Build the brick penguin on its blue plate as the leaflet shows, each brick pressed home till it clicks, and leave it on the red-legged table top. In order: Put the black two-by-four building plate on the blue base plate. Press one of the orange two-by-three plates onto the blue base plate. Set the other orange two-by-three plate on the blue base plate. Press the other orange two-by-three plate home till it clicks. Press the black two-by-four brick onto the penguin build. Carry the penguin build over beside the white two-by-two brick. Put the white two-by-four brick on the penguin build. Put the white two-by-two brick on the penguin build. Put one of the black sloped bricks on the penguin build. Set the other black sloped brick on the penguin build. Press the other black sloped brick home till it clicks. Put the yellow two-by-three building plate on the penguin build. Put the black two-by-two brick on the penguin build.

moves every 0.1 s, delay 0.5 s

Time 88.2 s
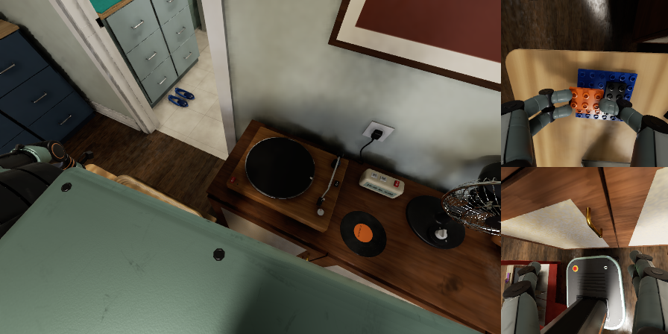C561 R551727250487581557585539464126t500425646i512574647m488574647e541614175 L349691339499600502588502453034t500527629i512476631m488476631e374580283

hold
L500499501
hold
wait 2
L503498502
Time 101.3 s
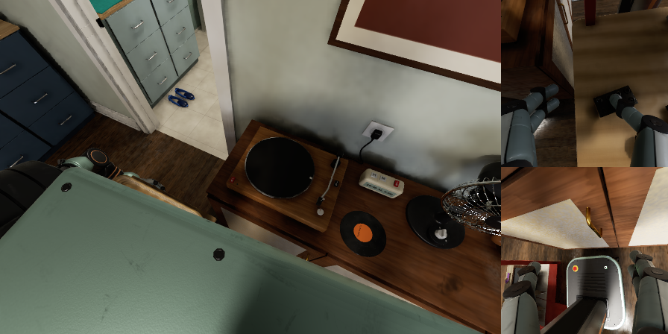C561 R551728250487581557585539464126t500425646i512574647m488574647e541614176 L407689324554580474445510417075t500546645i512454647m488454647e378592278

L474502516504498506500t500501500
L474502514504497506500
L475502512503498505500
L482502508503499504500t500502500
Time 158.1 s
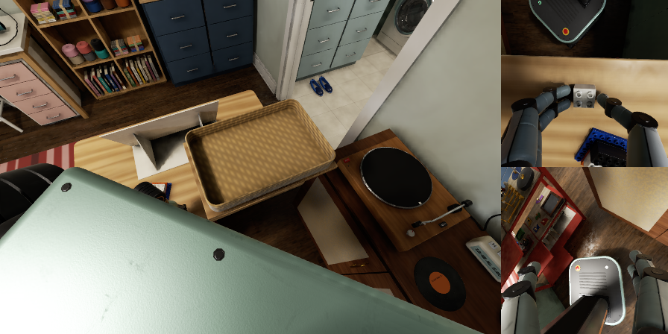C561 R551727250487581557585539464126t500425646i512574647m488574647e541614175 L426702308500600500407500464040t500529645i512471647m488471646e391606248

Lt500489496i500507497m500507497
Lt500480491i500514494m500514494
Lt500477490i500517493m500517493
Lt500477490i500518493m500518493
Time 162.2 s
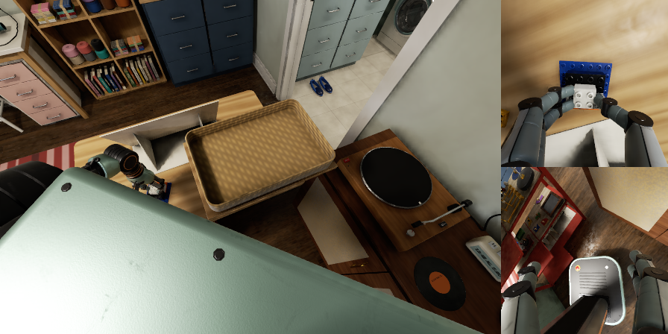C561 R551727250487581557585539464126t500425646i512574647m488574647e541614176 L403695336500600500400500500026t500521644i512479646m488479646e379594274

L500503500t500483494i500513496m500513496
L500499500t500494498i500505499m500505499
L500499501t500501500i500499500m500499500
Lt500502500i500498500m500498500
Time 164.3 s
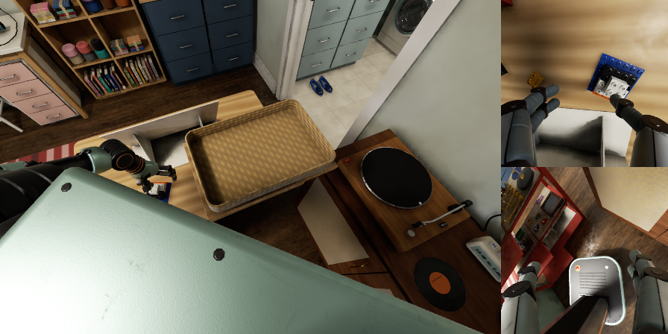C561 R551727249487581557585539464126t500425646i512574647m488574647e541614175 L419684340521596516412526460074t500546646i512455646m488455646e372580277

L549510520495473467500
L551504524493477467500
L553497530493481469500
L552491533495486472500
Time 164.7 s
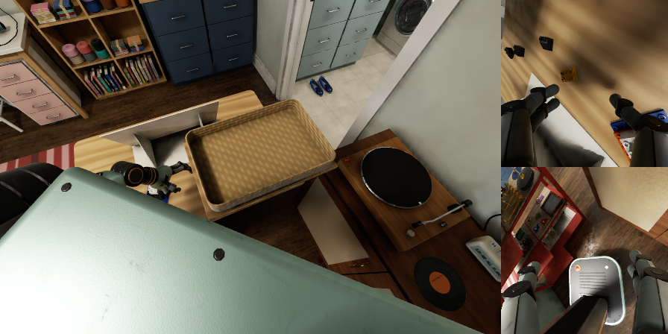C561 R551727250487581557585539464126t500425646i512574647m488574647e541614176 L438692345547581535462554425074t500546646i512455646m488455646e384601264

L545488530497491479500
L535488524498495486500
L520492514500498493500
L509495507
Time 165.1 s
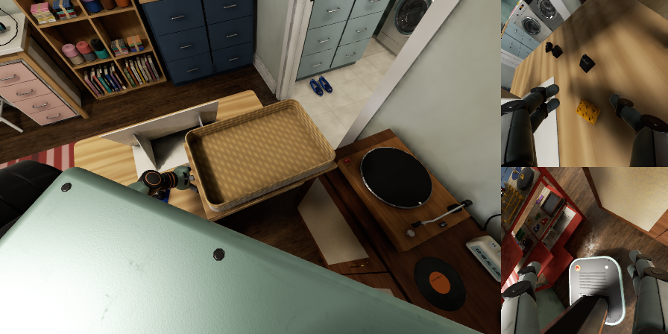C561 R551727250487581557585539464126t500425646i512574647m488574647e541614175 L459693355565558548517551416074t500546646i512455646m488455646e402617262

L503498502500500499500
hold
hold
hold
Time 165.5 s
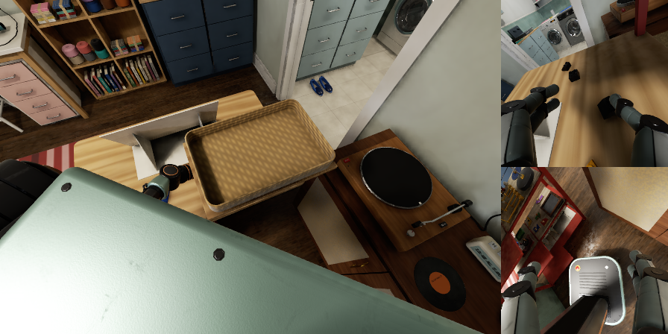C561 R551727249487581557585539464126t500425646i512574647m488574647e540614175 L474689365572544553535542417074t500546646i512455646m488455646e414624267

L500502501
L499506502
L498512504
L497515505
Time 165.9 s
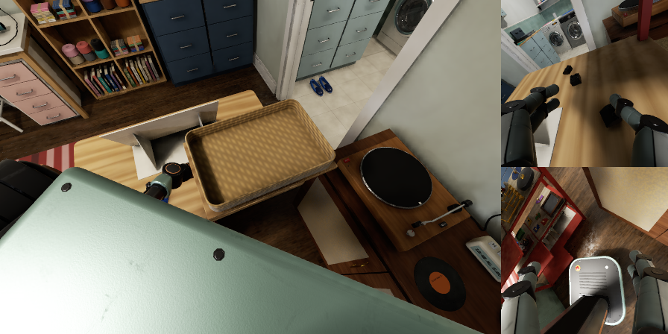C561 R551727250487581557585539464126t500425646i512574647m488574647e541614175 L475689366573544553536542417074t500546646i512455646m488455646e415624268

L498512504
L500507502
hold
hold
L500499499
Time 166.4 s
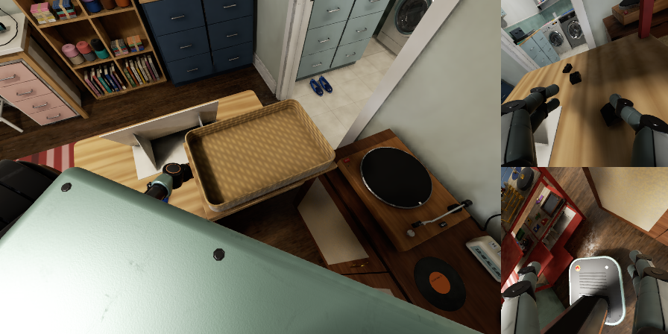C561 R551727250487581557585539464126t500425646i512574647m488574647e541614175 L475692367573543553536542417074t500546646i512455646m488455646e417625271

hold
hold
hold
L500500500
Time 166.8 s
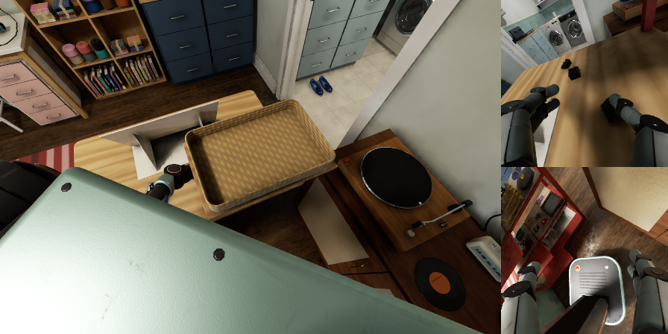C561 R551727250487581557585539464126t500425646i512574647m488574647e540614175 L474695368573544553536542417074t500546646i512455646m488455646e418625272

L500501500
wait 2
L499501498500500501500t500501499
L496501495500500502500
L490501488498500504500
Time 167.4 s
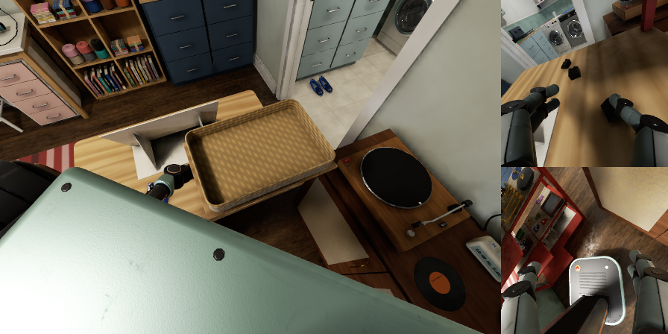C561 R551727250487581557585539464126t500425646i512574647m488574647e540614175 L474695368573544553536542417074t500546646i512455646m488455646e419625272

L484501482496500506500
L480502478494500508500t500503500
L479502477494500508500
L478502478495500508500t500504500
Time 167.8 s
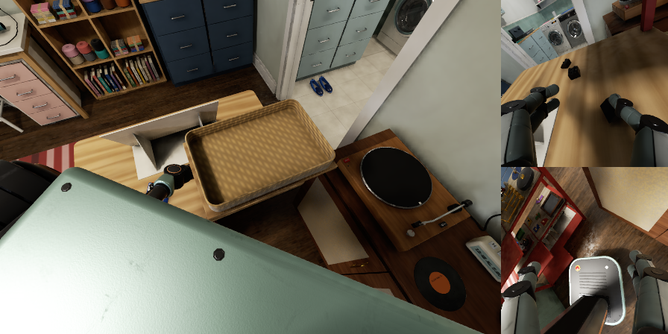C561 R551727250487581557585539464126t500425646i512574647m488574647e540614175 L474695367572544553535542416073t500545645i512455646m488455646e418625272

L477502478495500509500
L477502479494500509500t500505501
L477502480494500508500
L476503480494501508500t500506501
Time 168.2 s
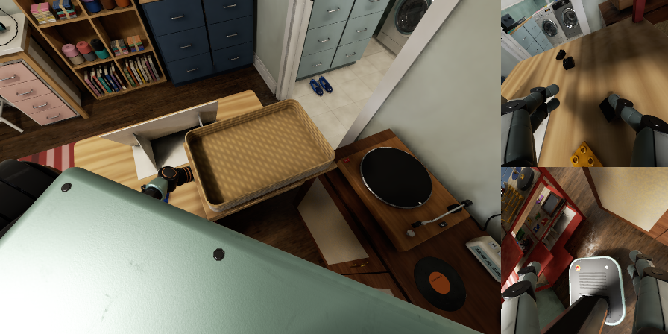C561 R551727250487581557585539464126t500425646i512574647m488574647e541614176 L466696359568555549532539413073t500544645i512455646m488455646e410622265

L475503480494501509500
L474503480494501510500t500506500
L474504481495500509500t500506500
L473504482495500509500
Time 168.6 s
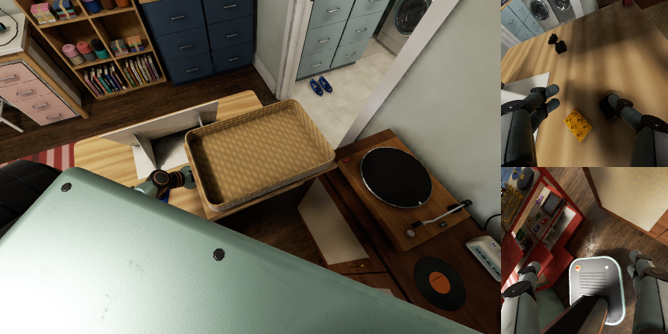C561 R551727250487581557585539464126t500425646i512574647m488574647e540614176 L457696351561566545528535411073t500545645i512455646m488455646e401616261

L473504483494500509500t500506500
L473504484494501509500
L475504485495501508500
L481504489497501506500
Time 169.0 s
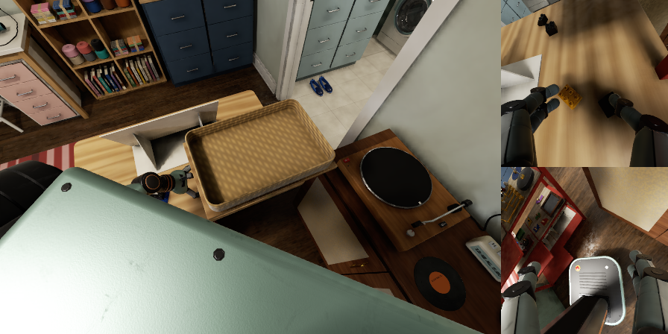C561 R551727250487581557585539464126t500425646i512574647m488574647e540614176 L447696344553576538524530408074t500546646i512455646m488455646e392609259

L488504493499500504500
L494503497500500503500
hold
hold
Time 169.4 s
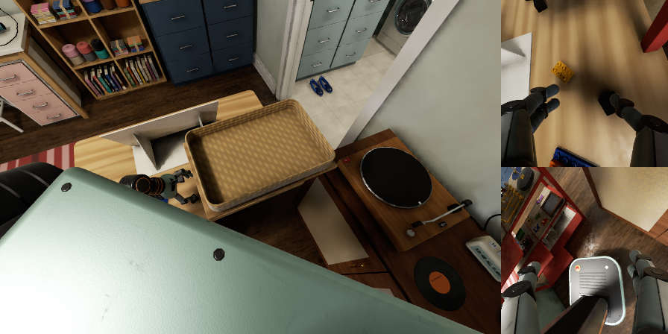C561 R551727250487581557585539464126t500425646i512574647m488574647e540614176 L437697337545584531521524405075t500547646i512455646m488455646e385602260

L499497499t500499500i500505500m500504500
L500490499500503501500t500490500i500512500m500512500
L502488495498516507500t500488500i500512500m500512500
L503491488495530514500t500489500i500510500m500511500
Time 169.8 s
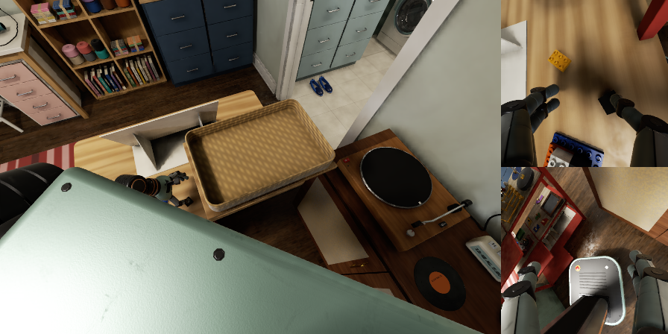C561 R551727250487581557585539464126t500425646i512574647m488574647e540614176 L434697336542586530521523405076t500547646i512455646m488455646e383600260

L503495487493540517500t500495500i500505500m500505500
L503498490491544515500t500495500i500503500m500504500
L503500492488543511500t500497500m500502500
L504502492486541507500t500491498i500506499m500507499
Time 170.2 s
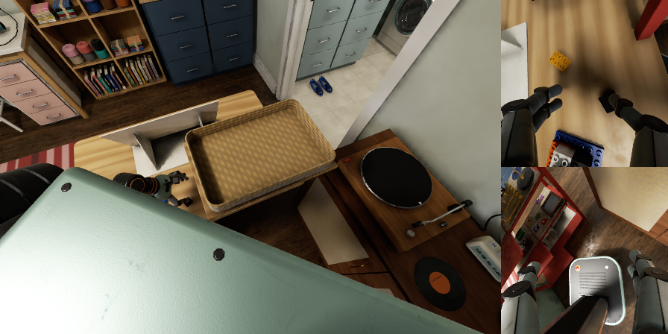C561 R551727250487581557585539464126t500425646i512574647m488574647e541614175 L434694335541588525511522403059t500540646i512464646m488464647e381597262

L504502494488529504500t500497499i500502500m500502500
L504501495492517502500t500499500i500499500m500499500
L502500497496506502500t500502501
L501500498
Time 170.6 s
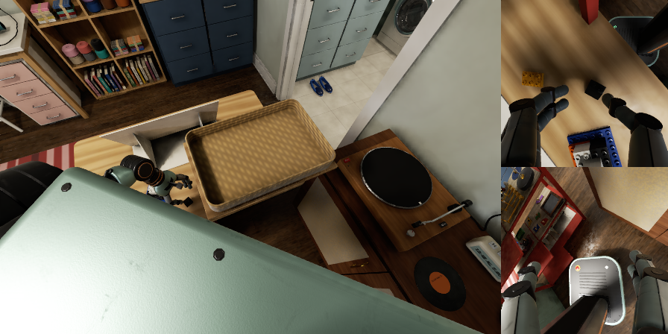C561 R551727250487581557585539464126t500425646i512574647m488574647e541614175 L434693329527596493451508413047t500533646i512469646m488469647e387605268

hold
L500500500500500500500
L501500500
hold
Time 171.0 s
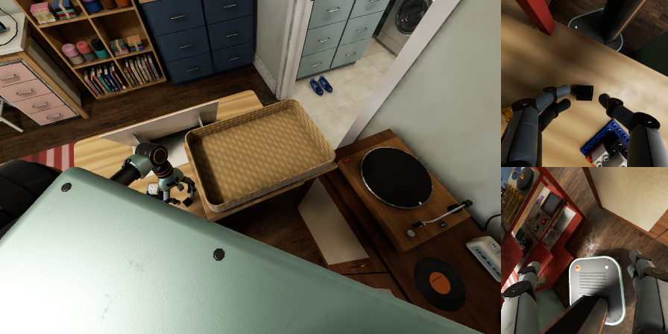C561 R551727249487581557585539464126t500425646i512574647m488574647e540614175 L435694326518595475428495431043t500530645i512471646m488471646e396613272

L501501499
L500505499
L499512499
L500517499
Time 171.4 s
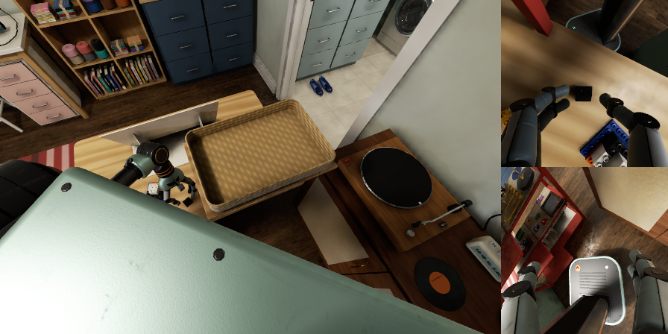C561 R551727250487581557585539464126t500425646i512574647m488574647e541614175 L435694327518595474428495431044t500531646i512470646m488470646e397613272

L500517499
L500513499
L500507500
L501504500
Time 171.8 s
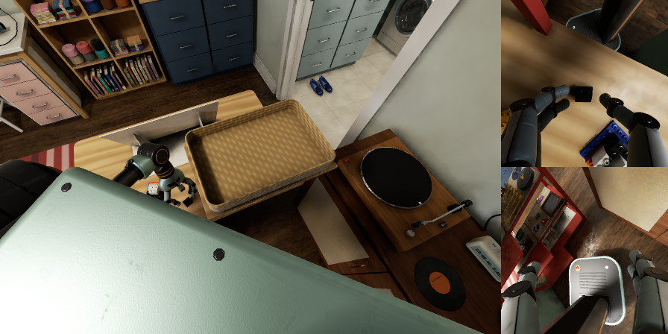C561 R551727250487581557585539464126t500425646i512574647m488574647e541614175 L435697327518595474428495431044t500531646i512470646m488470646e398614272

hold
hold
hold
Lt500491500i500508501m500508501
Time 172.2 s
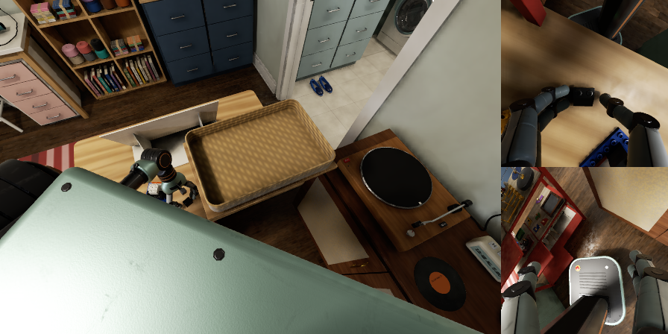C561 R551727250487581557585539464126t500425646i512574647m488574647e541614175 L435703326518595474428495431044t500531646i512470646m488470646e402617271

Lt500488500i500511501m500511501
Lt500488500i500512500m500512500
Lt500497499i500503499m500503499
Lt500491496i500506497m500506497
Lt500484493i500512495m500512495
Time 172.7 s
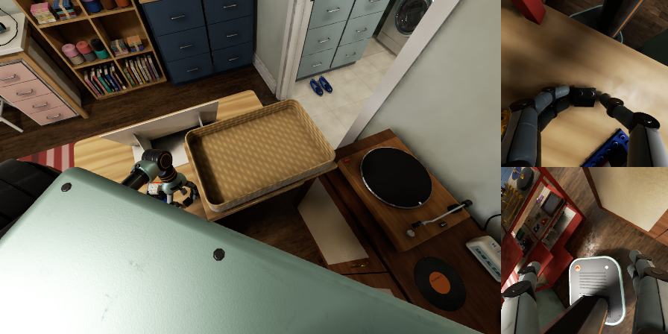C561 R551727250487581557585539464126t500425646i512574647m488574647e541614175 L435703326518595475428495431043t500531646i512470646m488471646e402617272

Lt500486495i500510497m500510497
Li500510497m500510497
hold
hold
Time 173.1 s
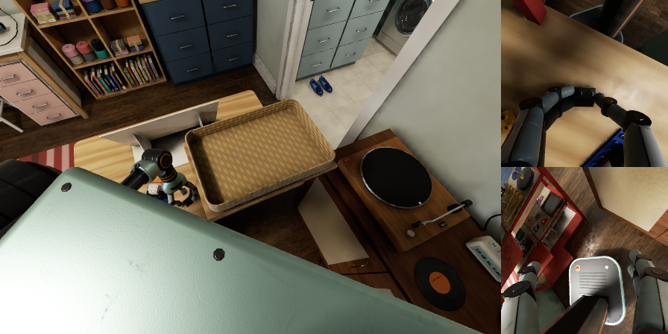C561 R551727250487581557585539464126t500425646i512574647m488574647e540614175 L435703327518595475428495431029t500523646i512477647m488477647e402617272

L500495500
L499490500502500501500
L494484504512499504500
L490480509523498508500
L490481512530495512500t500486495i500511497m500511497
L492482517534492513500t500485495i500512497m500512497
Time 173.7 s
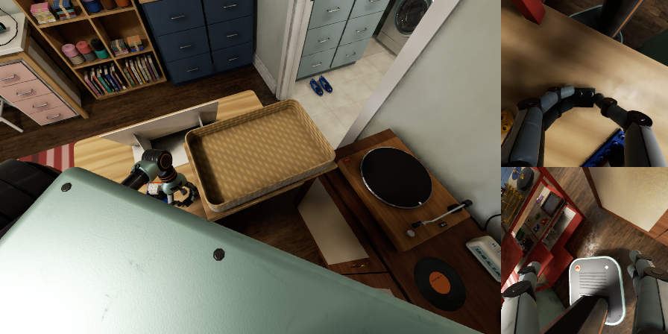C561 R551727250487581557585539464126t500425646i512574647m488574647e541614175 L435703326518595475428495431027t500521645i512478646m488477646e402617271

L491479526531486509500t500483494i500513496m500513496
L488475534525479504500t500482493i500515495m500515496
L479476532514473498500
L470479523504469492500
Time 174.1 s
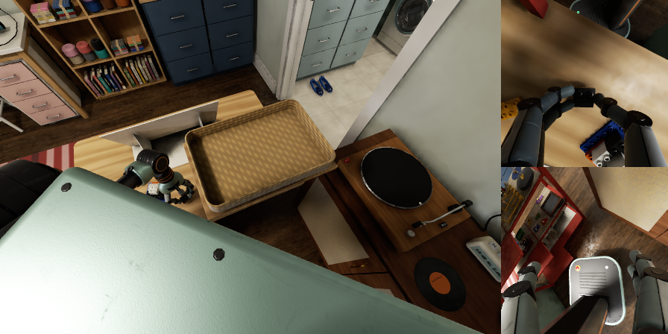C561 R551727249487581557585539464126t500425646i512574647m488574647e541614175 L432697329510599497429505429027t500521645i512478646m488478646e392609263

L466487510494473488500m500515495
L467494499487480485500
L469497493484486485500
L473499492484490486500
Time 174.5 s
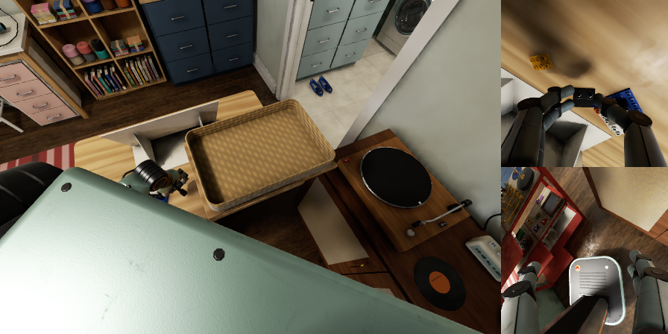C561 R551727250487581557585539464126t500425646i512574647m488574647e540614176 L427687342495593536446528420026t500521645i512478646m488478646e387604261

L475501491485492486500
L476502490487493486500t500484494i500513496m500513496
L475503489488494487500t500488496i500510497m500510497
L474506488489495488500
